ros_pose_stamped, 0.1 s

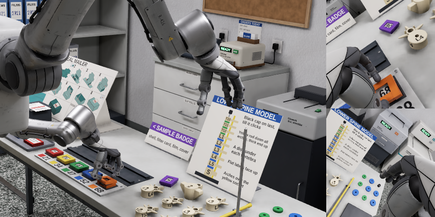R 487 -427 401, 0 0 -100, 100 0 0, 104, tips 9 -10 133, 25 112 135, 7 113 135, -11 113 131. L 465 24 32, -12 -9 -99, -99 0 12, 24, tips 15 -22 123, 17 -76 124, 7 -49 68, -11 -46 60. Base. Camera -470 -1332 782, 62 73 -29, 77 -64 5
right_pose: {position: {x: 0.4868, y: -0.4271, z: 0.4005}, orientation: {x: -0.707, y: -0.707, z: 0.000, w: 0.002}}
right_gripper: {position: 0.1037}
right_thumb: {thumb_x: 0.0088, thumb_y: -0.0099, thumb_z: 0.1331}
right_index: {index_x: 0.0249, index_y: 0.1122, index_z: 0.1349}
right_middle: {middle_x: 0.0065, middle_y: 0.1127, middle_z: 0.1353}
right_ring: {ring_x: -0.0114, ring_y: 0.1131, ring_z: 0.1313}
left_pose: {position: {x: 0.4646, y: 0.0240, z: 0.0319}, orientation: {x: 0.708, y: -0.702, z: -0.010, w: 0.075}}
left_gripper: {position: 0.0240}
left_thumb: {thumb_x: 0.0150, thumb_y: -0.0222, thumb_z: 0.1227}
left_index: {index_x: 0.0174, index_y: -0.0760, index_z: 0.1240}
left_middle: {middle_x: 0.0068, middle_y: -0.0488, middle_z: 0.0676}
left_ring: {ring_x: -0.0108, ring_y: -0.0461, ring_z: 0.0604}
base: {forward: 0.0000, left: 0.0000, turn_left: 0.000}

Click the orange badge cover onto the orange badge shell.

right_pose: {position: {x: 0.4866, y: -0.4275, z: 0.4005}, orientation: {x: -0.707, y: -0.707, z: 0.000, w: 0.002}}
left_pose: {position: {x: 0.4632, y: 0.0219, z: 0.0286}, orientation: {x: 0.707, y: -0.705, z: 0.015, w: 0.057}}
left_gripper: {position: 0.0093}
left_thumb: {thumb_x: 0.0159, thumb_y: -0.0342, thumb_z: 0.1199}
left_index: {index_x: 0.0192, index_y: -0.0631, index_z: 0.1195}
left_middle: {middle_x: 0.0068, middle_y: -0.0489, middle_z: 0.0683}
left_ring: {ring_x: -0.0108, ring_y: -0.0463, ring_z: 0.0610}
base: {forward: -0.0001, left: 0.0001, turn_left: 0.000}
